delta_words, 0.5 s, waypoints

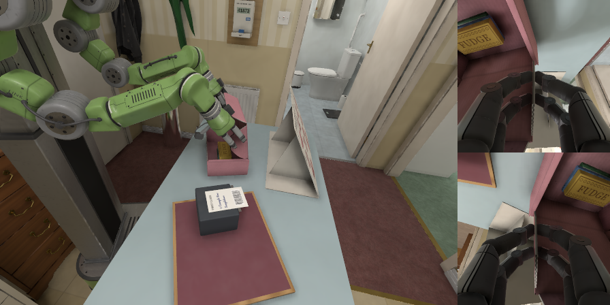R 53 392 577, 56 80 21, -42 5 91, 0, tips 18 -3 145, 18 9 144, -18 8 144, -18 -5 143. L 22 392 816, 60 80 -7, 18 -5 98, 0, tips 18 5 146, 18 -7 146, -18 -7 146, -18 5 146. Base. Camera 553, 4 61 79, 100 -6 0

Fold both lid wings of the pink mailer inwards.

R left 8 down 4 away 15 tipaway 5 cw 22 tipright 3t500519488i500474485m500475485r500522486 L left 4 down 3 near 17 tipnear 4 ccw 22 tipright 4 open 1t500477486i500533479m500532479r500469479 B500500500
